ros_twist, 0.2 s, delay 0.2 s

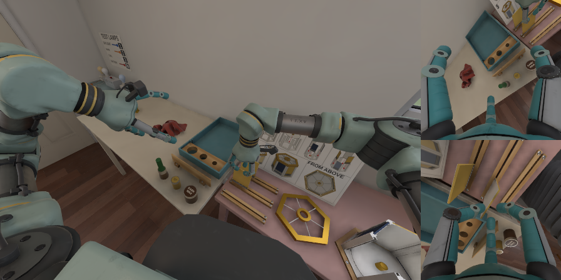R 472 14 151, 5 -2 -100, -94 32 -5, 24, tips 0 -20 146, 18 10 146, -17 10 146. L 381 279 373, 66 -31 -68, -54 -83 -15, 142, tips 0 82 147, 71 -41 147, -71 -41 147. Base. Camera 105 29 607, 71 23 -66, 31 -95 0

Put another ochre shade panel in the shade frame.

right_twist: {linear: {x: -0.004, y: -0.001, z: 0.000}, angular: {x: 0.00, y: 0.00, z: 0.00}}
right_gripper: {position: 0.026}
right_thumb: {thumb_x: 0.000, thumb_y: 0.000, thumb_z: 0.000}
right_index: {index_x: 0.000, index_y: 0.000, index_z: 0.000}
right_middle: {middle_x: 0.000, middle_y: 0.000, middle_z: 0.000}
left_twist: {linear: {x: 0.000, y: 0.000, z: 0.000}, angular: {x: 0.00, y: 0.00, z: 0.00}}
left_gripper: {position: 0.142}
left_thumb: {thumb_x: 0.000, thumb_y: 0.000, thumb_z: 0.000}
left_index: {index_x: 0.000, index_y: 0.000, index_z: 0.000}
left_middle: {middle_x: 0.000, middle_y: 0.000, middle_z: 0.000}
cmd_vel: {linear: {x: 0.000, y: 0.000}, angular: {z: 0.00}}
